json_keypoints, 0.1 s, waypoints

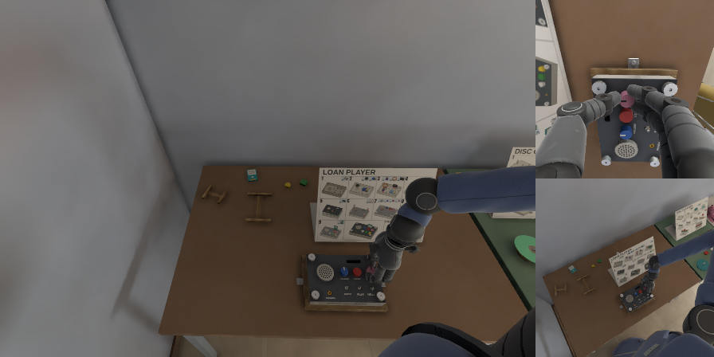R 403 -448 86, 2 2 -100, -95 30 -1, 12, tips 0 -17 176, 15 13 176, -15 22 178. Base. Camera 132 -28 923, 66 -15 -74, -23 -97 0
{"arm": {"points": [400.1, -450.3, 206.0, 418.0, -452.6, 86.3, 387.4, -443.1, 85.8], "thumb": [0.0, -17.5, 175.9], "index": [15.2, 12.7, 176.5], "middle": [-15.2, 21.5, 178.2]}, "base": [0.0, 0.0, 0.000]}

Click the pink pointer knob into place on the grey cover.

{"arm": {"points": [400.5, -450.0, 199.6, 412.5, -451.1, 79.7, 393.2, -445.0, 79.5], "thumb": [0.0, -6.3, 171.7], "index": [15.2, 11.6, 176.4], "middle": [-15.2, 6.0, 172.2]}, "base": [0.1, 0.1, 0.001]}
